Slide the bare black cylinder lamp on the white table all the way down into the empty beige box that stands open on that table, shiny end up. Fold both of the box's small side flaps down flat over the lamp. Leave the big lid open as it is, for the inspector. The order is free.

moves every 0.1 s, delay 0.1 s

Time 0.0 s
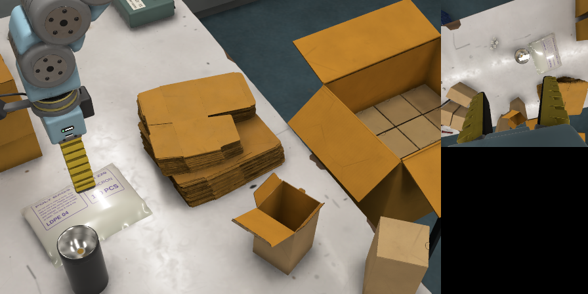C548 R439680402500600500453500588092e485590424

hold
B500496502
B500485508
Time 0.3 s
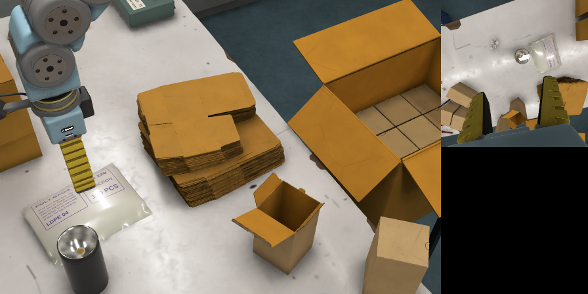C548 R439680402500600500453500588092e485590424

B500471517
B500458524
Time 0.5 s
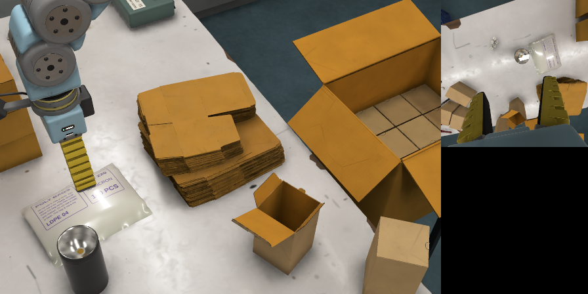C548 R439680403500600500452500588092e485590425

B499449529
B498443532
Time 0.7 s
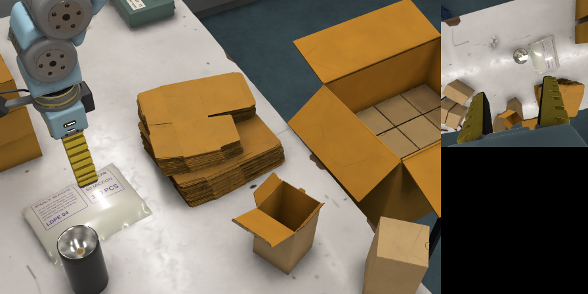C548 R439680405500600500448500586092e484590429

B496441533
B495444532
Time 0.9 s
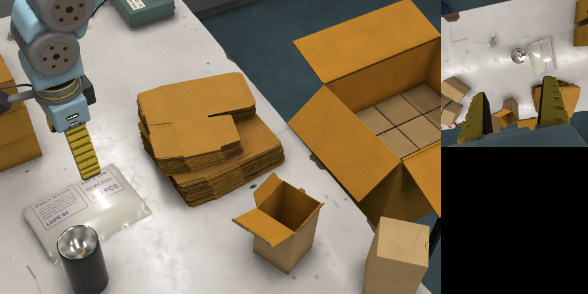C548 R439680409500600500444500583092e483590434

B495451529
B494460524
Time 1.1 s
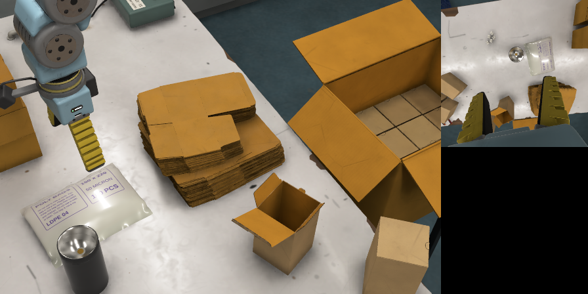C548 R439680412500600500440500580092e482590440

B495472516
B498486508
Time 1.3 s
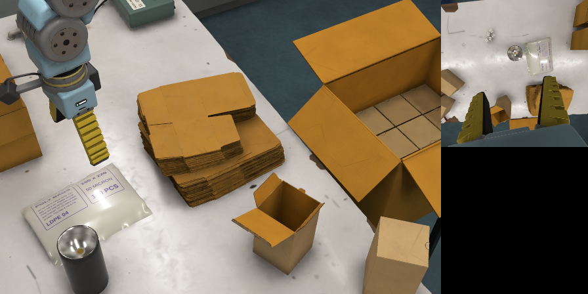C548 R440680415500600500437500578092e482590444

hold
hold
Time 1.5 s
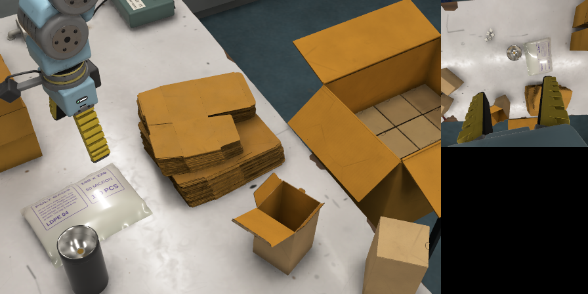C548 R440680415500600500437500577092e481590446

hold
hold
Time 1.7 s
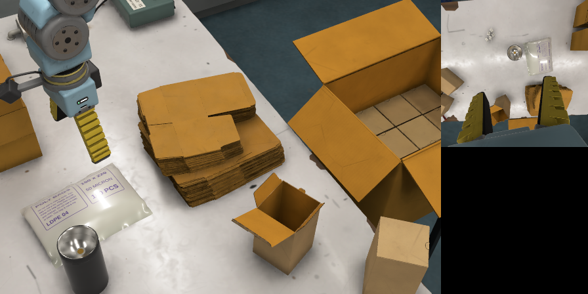C548 R440680415500600500437500577092e481590446

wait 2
R499501500
R497502500
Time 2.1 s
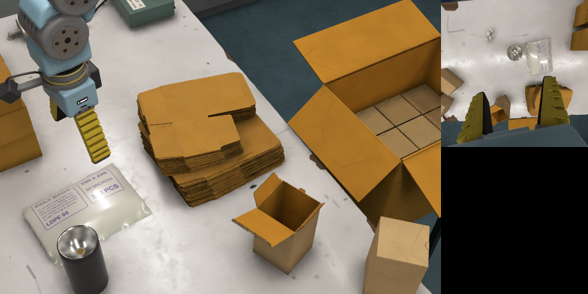C548 R440680415500600500437500577092e481590446

R495503500499500501500
R492504499498500502500
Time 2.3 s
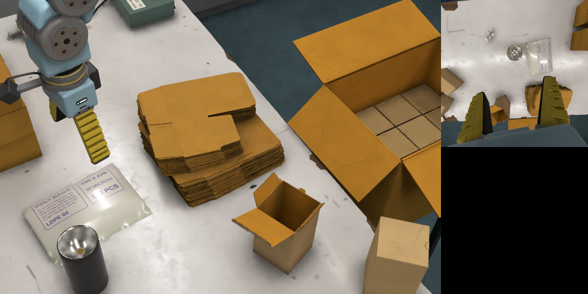C548 R440680415500600500437500577092e481591446

R490506498498500502500
R489508498498500503500
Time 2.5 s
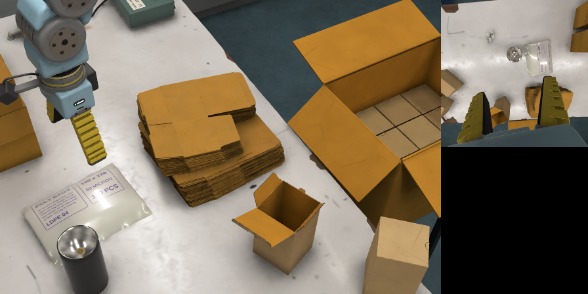C548 R438681415499600499437500577092e480592447

R487509499498500504500
R487510499498500503500
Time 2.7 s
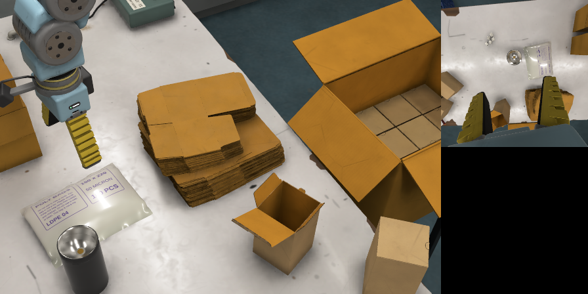C548 R436683414497600498437500577092e480594447

R487512499497499503500e501527504
R487512498497498504500e503530505
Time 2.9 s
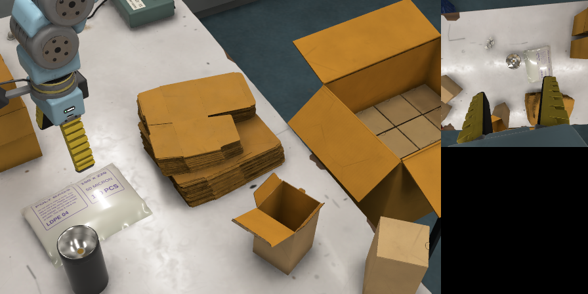C548 R432685414495600496437499577092e479598448

R488514498497498505500e503525506
R489512496496497505500e503522506
